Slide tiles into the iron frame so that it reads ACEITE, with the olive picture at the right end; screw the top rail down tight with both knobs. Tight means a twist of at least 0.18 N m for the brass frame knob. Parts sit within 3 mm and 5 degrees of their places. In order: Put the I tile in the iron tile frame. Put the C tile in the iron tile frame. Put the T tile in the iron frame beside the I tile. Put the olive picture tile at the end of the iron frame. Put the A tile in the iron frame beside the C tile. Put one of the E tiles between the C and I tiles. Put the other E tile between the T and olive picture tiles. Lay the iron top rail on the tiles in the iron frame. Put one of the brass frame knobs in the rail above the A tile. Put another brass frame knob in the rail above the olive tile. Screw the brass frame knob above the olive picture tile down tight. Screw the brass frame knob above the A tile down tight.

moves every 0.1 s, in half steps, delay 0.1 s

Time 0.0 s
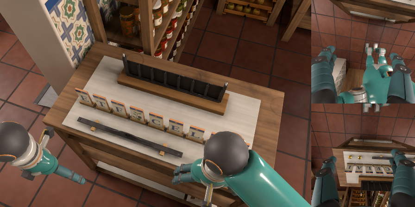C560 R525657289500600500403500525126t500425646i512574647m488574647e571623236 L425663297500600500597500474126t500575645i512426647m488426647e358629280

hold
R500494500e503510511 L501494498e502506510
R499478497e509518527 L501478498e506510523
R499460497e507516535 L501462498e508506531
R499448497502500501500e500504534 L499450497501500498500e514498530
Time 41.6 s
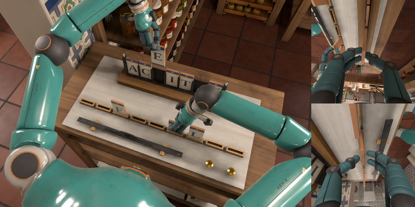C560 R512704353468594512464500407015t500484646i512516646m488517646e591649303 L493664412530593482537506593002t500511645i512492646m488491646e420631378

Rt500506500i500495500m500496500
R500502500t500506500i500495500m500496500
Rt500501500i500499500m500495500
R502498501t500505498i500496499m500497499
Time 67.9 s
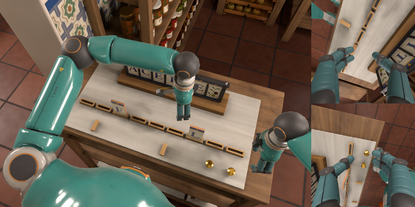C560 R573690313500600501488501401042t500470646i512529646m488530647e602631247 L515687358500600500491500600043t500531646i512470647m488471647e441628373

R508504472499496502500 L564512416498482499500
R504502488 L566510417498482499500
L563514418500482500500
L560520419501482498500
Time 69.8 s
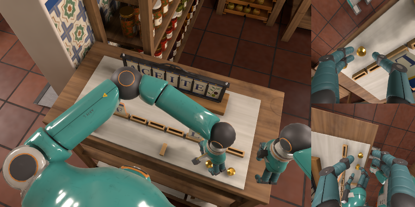C560 R574691308500600500491500400042t500470646i512529646m488530647e599628238 L539715322500600500454500589043t500531646i512470647m488471647e474640354

L509528500t500495500i500505500m500505500
L503528499500498500500t500495500i500505500m500505500
L500520500t500495500i500505500m500505500
L500510500500500500500t500495500i500505500m500505500
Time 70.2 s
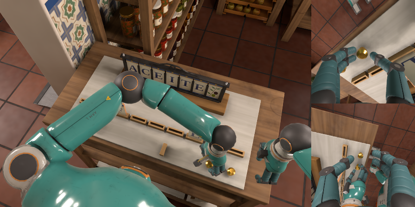C560 R574691308500600500491500400042t500470646i512529646m488530647e599628238 L540721322500600500453500588029t500523646i512477647m488477647e476644353

L500504500t500495500i500505500m500505500
Lt500495500i500505500m500505500
Lt500495500i500505500m500506500
Lt500500499i500502500m500500499
Lt500490496i500507497m500508497
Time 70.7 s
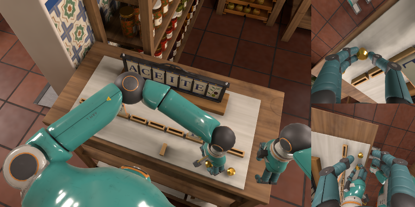C560 R574691308500600500491500400042t500470646i512529646m488530647e599628238 L540722322500600500454500589021t500520646i512482647m488481647e476644353

L500498500t500481491i500514494m500515494
L500490500t500474488i500519492m500521492
R500500500 L500474500500498500500
L500450500500492500500
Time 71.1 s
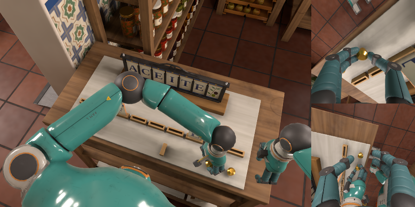C560 R574691308500600500491500400042t500470646i512529646m488530647e599628238 L540719322500600500453500588018t500517645i512483646m488482646e475643353

L500430500500486500500m500520492
L498410504500480500500
L493400510500476500500
L479402527500474500500
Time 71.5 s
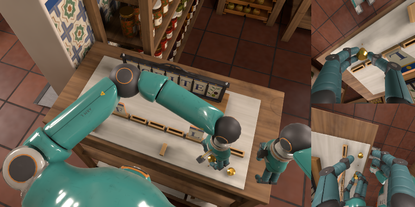C560 R575691308500600500491500400042t500470646i512529646m488530647e599628238 L540704323500600500443500582018t500517645i512483646m488482646e474636353

L464416544499472502500
L449438564499472502500
L439460574500474500500
L433476580500474500500
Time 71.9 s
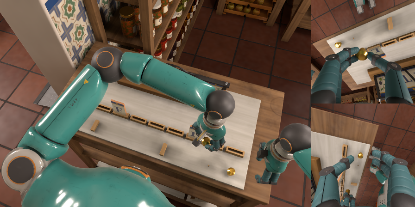C560 R575691308500600500491500400042t500470646i512529646m488530647e599628238 L529687336500600500426500568018t500517645i512483646m488482646e460624361

L433484582499474502500
L432486584499474502500
L432484584500472500500
L430484583500472500500
